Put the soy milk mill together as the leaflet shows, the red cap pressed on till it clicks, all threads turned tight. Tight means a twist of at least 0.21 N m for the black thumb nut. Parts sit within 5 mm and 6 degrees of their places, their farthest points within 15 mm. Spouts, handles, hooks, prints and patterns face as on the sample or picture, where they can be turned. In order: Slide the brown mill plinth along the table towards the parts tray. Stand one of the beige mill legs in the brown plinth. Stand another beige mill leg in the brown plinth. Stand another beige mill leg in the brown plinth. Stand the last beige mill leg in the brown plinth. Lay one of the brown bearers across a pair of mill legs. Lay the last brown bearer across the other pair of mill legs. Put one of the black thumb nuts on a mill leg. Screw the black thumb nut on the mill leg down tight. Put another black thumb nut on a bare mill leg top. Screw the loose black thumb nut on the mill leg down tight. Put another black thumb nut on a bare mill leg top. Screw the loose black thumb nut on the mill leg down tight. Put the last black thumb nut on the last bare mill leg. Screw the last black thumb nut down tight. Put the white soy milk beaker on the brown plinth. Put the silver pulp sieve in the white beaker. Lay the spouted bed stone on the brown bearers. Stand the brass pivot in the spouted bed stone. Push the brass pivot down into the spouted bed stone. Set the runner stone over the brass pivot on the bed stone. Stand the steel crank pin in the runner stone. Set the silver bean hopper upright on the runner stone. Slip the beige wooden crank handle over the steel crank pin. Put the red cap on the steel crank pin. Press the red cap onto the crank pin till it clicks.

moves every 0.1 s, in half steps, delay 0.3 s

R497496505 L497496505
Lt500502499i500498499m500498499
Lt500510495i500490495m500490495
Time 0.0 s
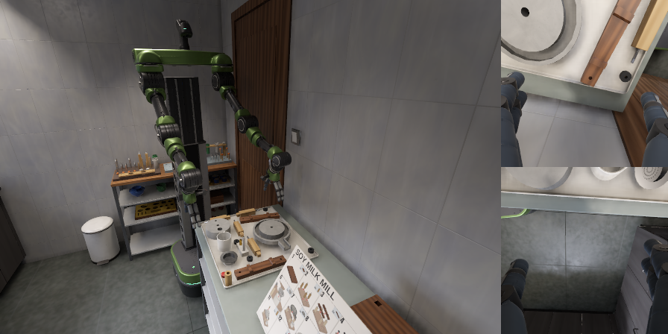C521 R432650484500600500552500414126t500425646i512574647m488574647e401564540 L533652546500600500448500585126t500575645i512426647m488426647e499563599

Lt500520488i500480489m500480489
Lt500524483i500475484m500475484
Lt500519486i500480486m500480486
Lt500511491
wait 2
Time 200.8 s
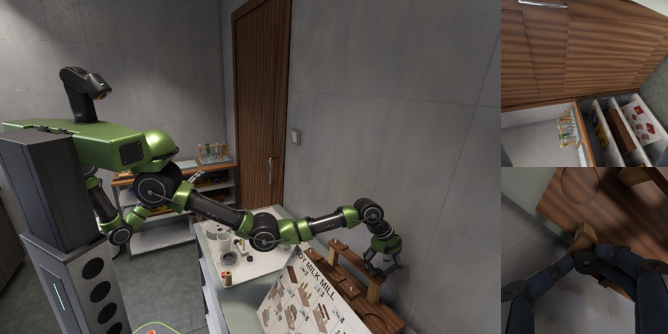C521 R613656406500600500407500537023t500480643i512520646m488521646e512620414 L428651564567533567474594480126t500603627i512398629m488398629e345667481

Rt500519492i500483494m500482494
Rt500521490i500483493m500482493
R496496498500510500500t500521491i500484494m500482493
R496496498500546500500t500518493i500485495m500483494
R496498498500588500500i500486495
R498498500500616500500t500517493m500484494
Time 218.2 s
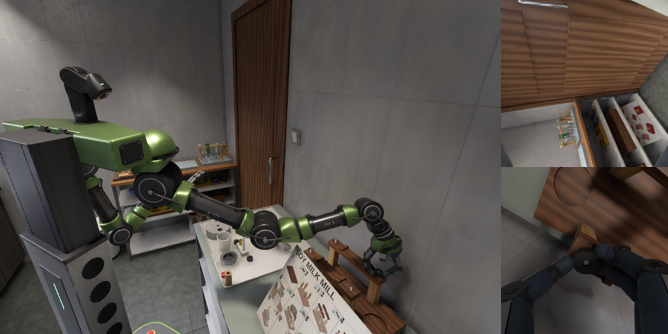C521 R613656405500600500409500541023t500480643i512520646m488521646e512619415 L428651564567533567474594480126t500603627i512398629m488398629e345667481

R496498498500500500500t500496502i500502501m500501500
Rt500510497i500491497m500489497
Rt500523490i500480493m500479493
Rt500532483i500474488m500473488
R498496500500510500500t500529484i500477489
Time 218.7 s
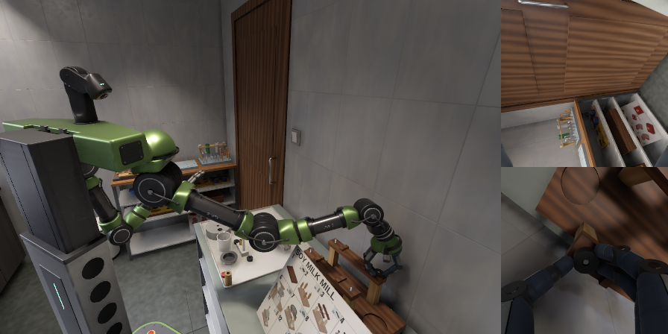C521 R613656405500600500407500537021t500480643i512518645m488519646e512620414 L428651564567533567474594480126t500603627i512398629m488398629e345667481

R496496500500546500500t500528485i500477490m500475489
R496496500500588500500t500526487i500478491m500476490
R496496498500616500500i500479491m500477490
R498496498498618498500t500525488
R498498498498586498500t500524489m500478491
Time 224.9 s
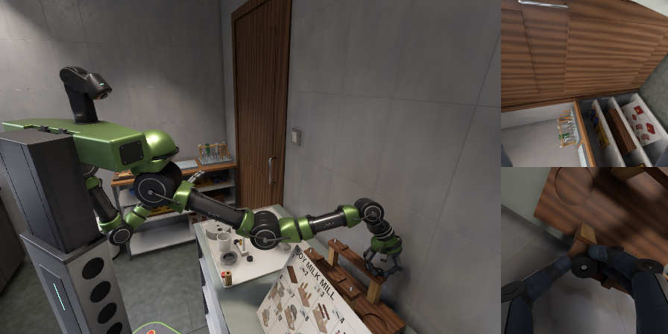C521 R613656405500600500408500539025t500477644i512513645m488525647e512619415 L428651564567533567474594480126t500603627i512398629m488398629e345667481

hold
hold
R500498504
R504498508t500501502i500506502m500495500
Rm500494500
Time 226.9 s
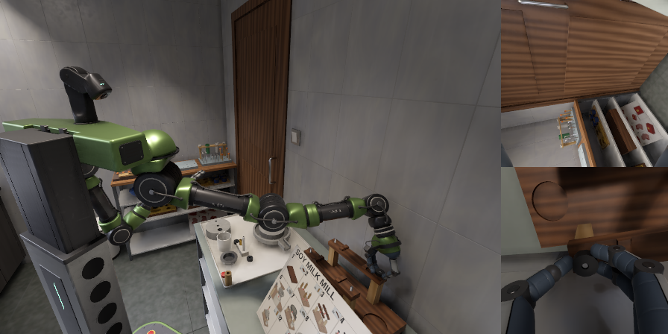C521 R613656405500600500456500590022t500479644i512516646m488520646e518605419 L428651564567533567474594480126t500603627i512398629m488398629e345667481

R498496500500404498500m500499500
R498496498500442498500t500500501i500501500
R498496498500474498500t500503501m500497500
R496498498500492500500
Rt500503499i500497499
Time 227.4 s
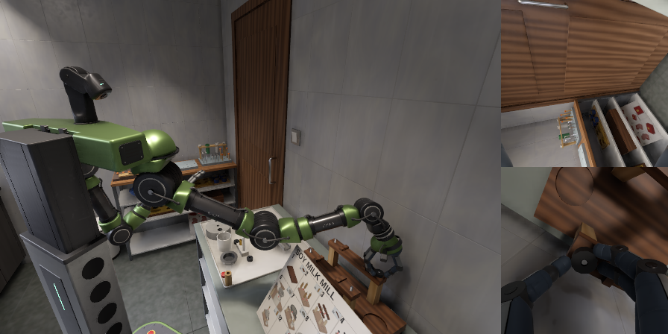C521 R613656406500600500408500540026t500476645i512518646m488521646e512619415 L428651564567533567474594480126t500603627i512398629m488398629e345667481

Rt500514495i500487496m500490497
Rt500515494i500486495m500489496
R498496498500504500500t500511496i500490497m500491497
R496496498500534500500t500511496i500490497
R496498498500576500500t500512496i500489497m500491497
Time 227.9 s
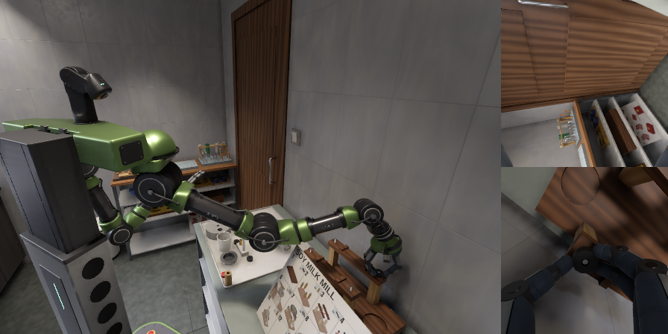C521 R613656405500600500407500536020t500480644i512517646m488518646e512620414 L428651564567533567474594480126t500603627i512398629m488398629e345667481

R496498500500610500500
R498498500500624500500t500511496i500490497
R498498498498598498500
R496498498498560498500t500510497i500491497m500492498
Rt500504499i500496499m500497499
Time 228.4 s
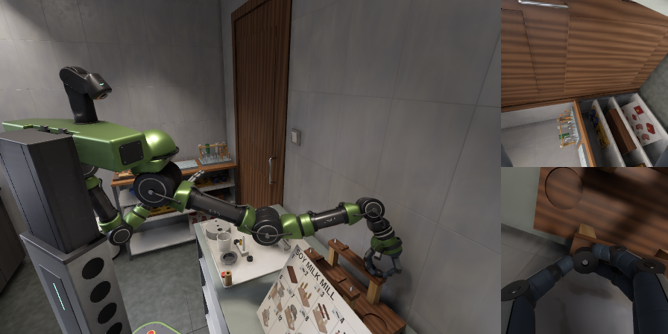C521 R613656405499600501446499584020t500480644i512516646m488518646e516611418 L428651564567533567474594480126t500603627i512398629m488398629e345666481

R496496498t500499500i500501500m500501500
R498496500500472500500t500498500i500502500m500502500
R498496500500434500500t500497500i500503500m500503500
R496498500500400500500i500503500m500503500
R496496500500382498500t500498500i500502500
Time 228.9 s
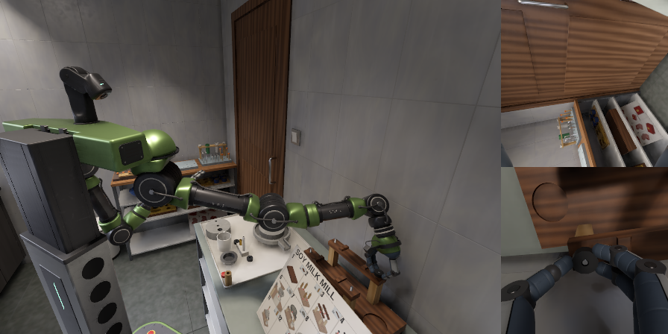C521 R613656405500600500454500589024t500478645i512518646m488520646e519604419 L428651564567533567474594480126t500603627i512398629m488398629e345667481

R498496498500396498500t500501500i500499500m500499500
R498496496500430498500i500502500m500499500
R498496498500466498500t500503501i500499500m500497501
Rt500499501m500501501
Rt500508498i500491498m500494499
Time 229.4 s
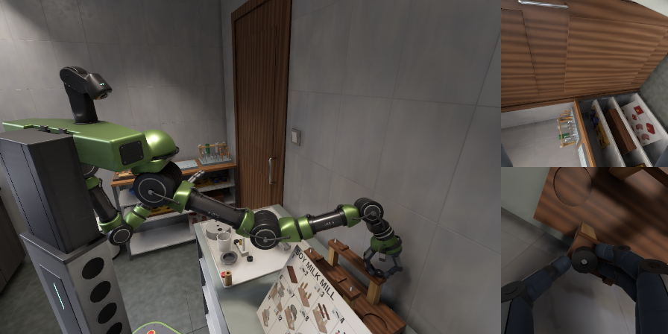C521 R613656405500600500409500541027t500477645i512520646m488521646e512619415 L428651564567533567474594480126t500603627i512398629m488398629e345667481

Rt500521491i500482494m500484494
R496498498500524500500t500524489i500480493m500481493
R496498498500564502500t500519492i500484494m500485495
R496498498500602500500t500513496i500488496m500489497
R496498500500622500500t500509497i500490497m500491497
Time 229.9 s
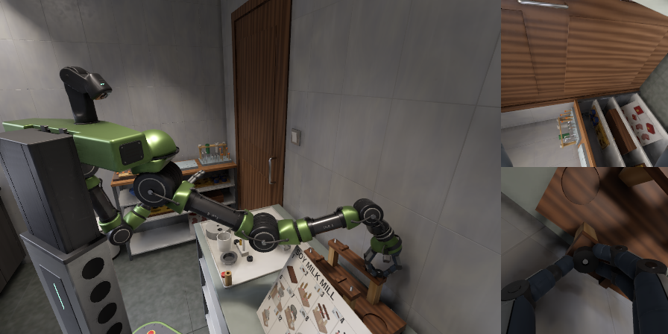C521 R613656405500600500408500539019t500481644i512517646m488518646e512620414 L428651564567533567474594480126t500603627i512398629m488398629e345667481

R496498498498608498500m500492497
R496498498498570498500t500510497m500491497
R496498498498534498500t500506499i500495499m500496499
R496496498500512500500t500501500i500499500m500500501
R498496498500484500500t500499500i500502500m500502500
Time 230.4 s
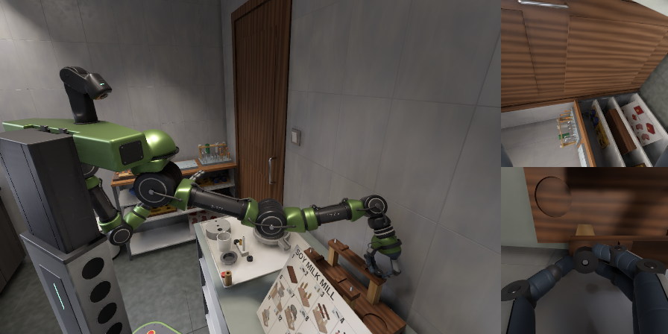C521 R613656405500600500459500591020t500480644i512517646m488518646e518605419 L428651564567533567474594480126t500603627i512398629m488398629e345667481

R498498500500444500500t500498500i500503500m500503500
R498498500500408500500t500497499i500503499m500503499
R496498500500386500500i500502500
R498496500500388498500t500500499i500500499m500500499
R496496498500420498500t500502500i500502500m500500501
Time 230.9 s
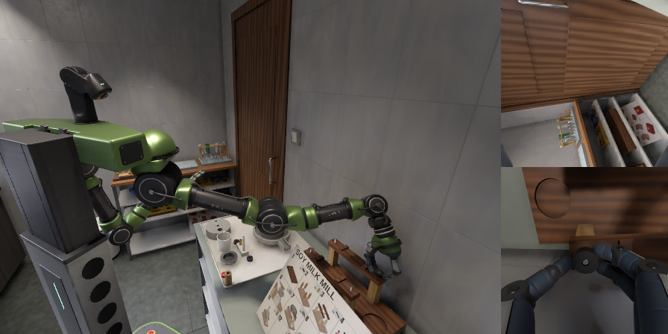C521 R613656405500600500433500574027t500477644i512520646m488521646e516611418 L428651564567533567474594480126t500603627i512398629m488398629e345667481

R498496498500456498500t500502502i500499501m500497501
Ri500499501
Rt500499501i500500501m500499500
Rt500510497i500492498m500492498
Rt500518493i500486495m500486495
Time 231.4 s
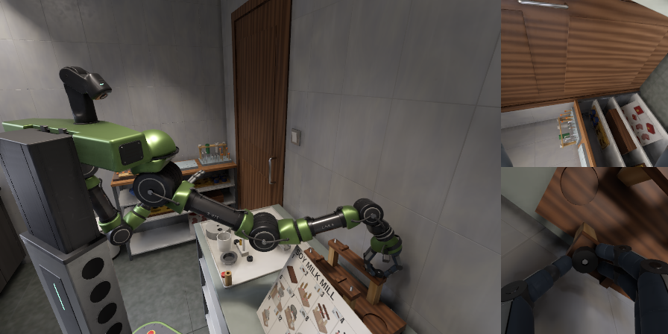C521 R613656405500600500407501537025t500478645i512520647m488520647e512620414 L428651564567533567474594480126t500603627i512398629m488398629e345667481

Ri500486495m500486495
R496496498500512500500t500514495i500488496m500488496
R496496498500550500500t500510496i500491497m500490497
R496498500500590500500t500508497i500492498m500492498
R496498500500618500500t500507498i500493498
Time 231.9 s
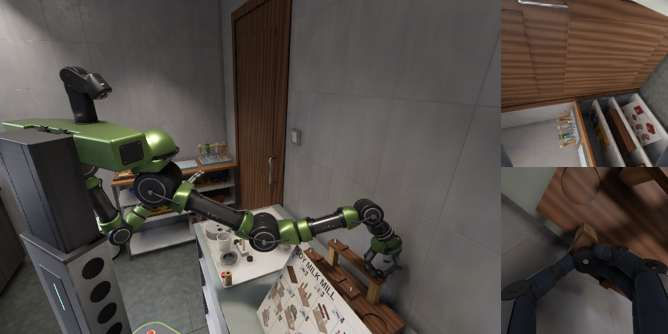C521 R613656405500600500408500538019t500481644i512518646m488518646e512620414 L428651564567533567474594480126t500603627i512398629m488398629e345667481

R496498500500616500500m500493498
R496498498498584498500t500507498i500494498m500494498
R496498498498546498500t500505499i500496499m500496499
R496496498t500501500i500499500m500499500
R496496498500494500500t500499500i500501500m500501500
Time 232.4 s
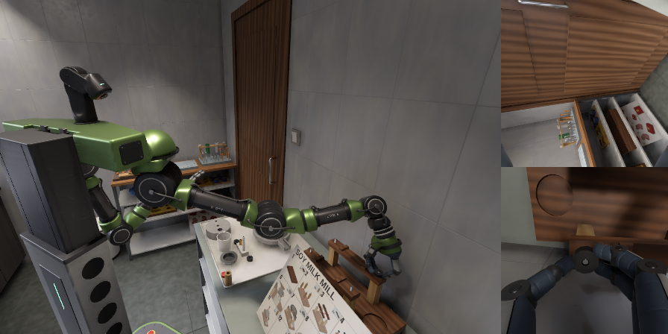C521 R613656405500600500455500589020t500480645i512518646m488518646e518606419 L428651564567533567474594480126t500603627i512398629m488398629e345666481

R496496500500456500500t500498500i500503500m500502500
R498498500500420500500t500497500i500504500m500504500
R496498500500390500500
R498496500500378500500t500498500
R498496498500404498500i500502500m500502500
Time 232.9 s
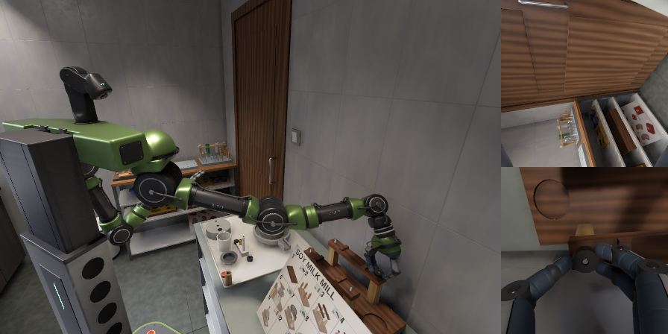C521 R613656405500600500443500582025t500478645i512520646m488520646e517610418 L428651564567533567474594480126t500603627i512398629m488398629e345667481

R498496496500446498500i500502500m500502500
Rt500499500
hold
Rt500499500i500501500
Rt500502500i500498500m500497500
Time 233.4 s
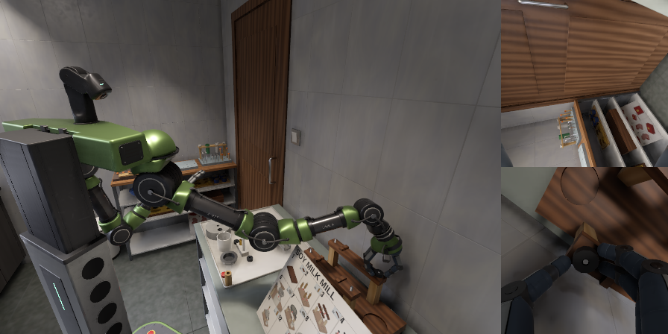C521 R613656405500600500407500537031t500476645i512523647m488524647e512620414 L428651564567533567474594480126t500603627i512398629m488398629e345667481

R496496498t500505500i500495500m500495500
R496496498500502500500
R496498498500534500500t500506499i500495499m500495499
R496498498500576500500t500517494i500487496m500487496
R496498500500610500500t500515494
R496498500500624500500t500510496i500491497m500491497
